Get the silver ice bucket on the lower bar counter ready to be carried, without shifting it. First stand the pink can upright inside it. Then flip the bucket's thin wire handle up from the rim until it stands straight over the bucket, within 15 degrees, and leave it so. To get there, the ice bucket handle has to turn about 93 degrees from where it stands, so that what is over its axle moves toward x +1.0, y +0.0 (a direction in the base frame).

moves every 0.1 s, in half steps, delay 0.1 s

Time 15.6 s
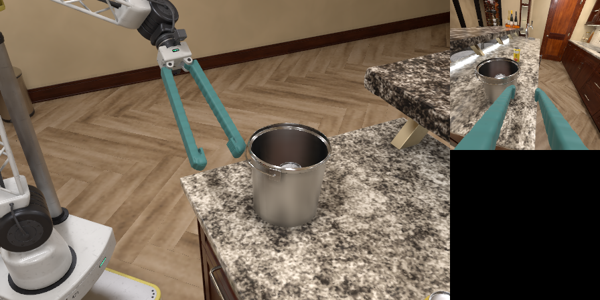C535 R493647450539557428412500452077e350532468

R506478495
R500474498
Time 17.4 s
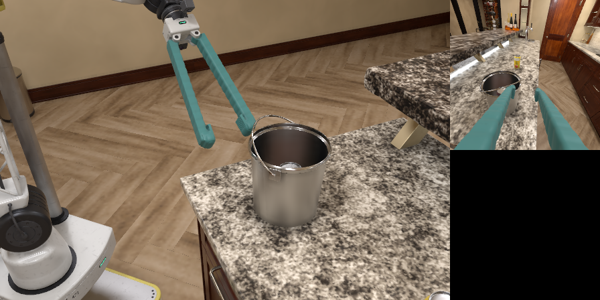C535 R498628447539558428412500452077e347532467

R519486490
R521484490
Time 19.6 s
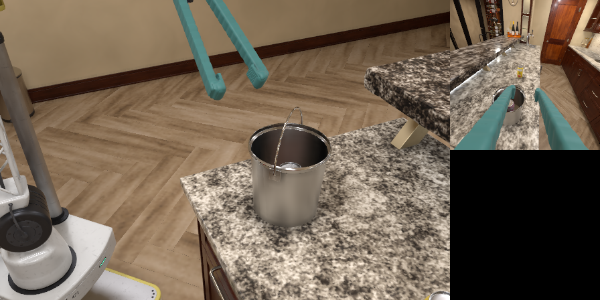C535 R502597455540557428412501452077e348532467

R472446543
R481462530
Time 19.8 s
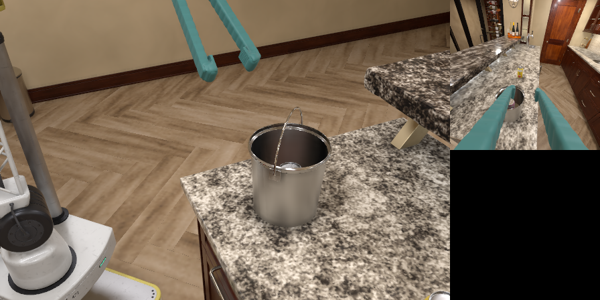C535 R498590461540558429412501452077e348532467

R491480515
hold
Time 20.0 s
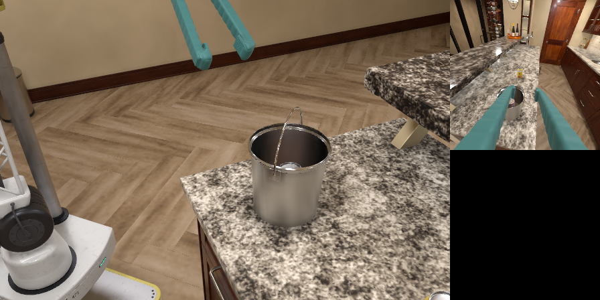C535 R496586464540558429412501452077e348532467

hold
hold
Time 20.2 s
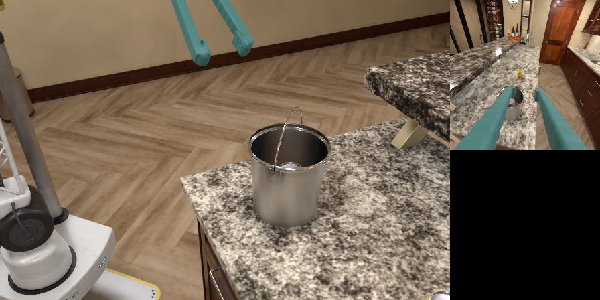C535 R496586464539558428412500452077e348532468

hold
hold
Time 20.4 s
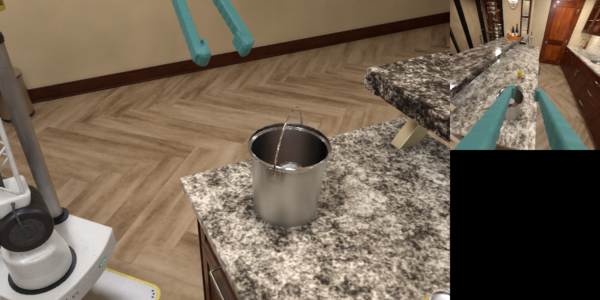C535 R497586464539558428412500452077e349532468

hold
hold
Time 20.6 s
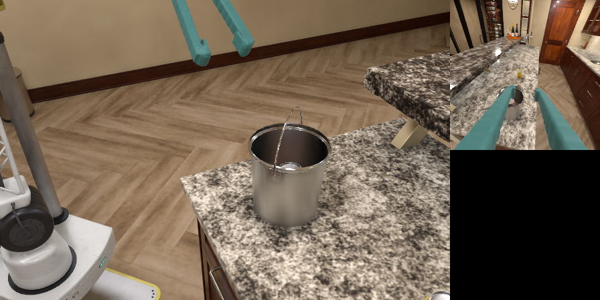C535 R497586464539558428412500452077e349532468

hold
hold
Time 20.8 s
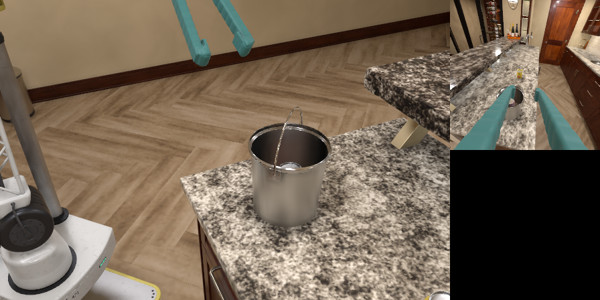C535 R497586464539558428412500452077e349532468

hold
hold
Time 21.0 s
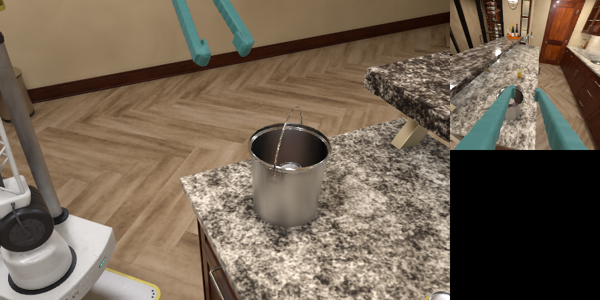C535 R497586464539558428412500452077e349532468

done
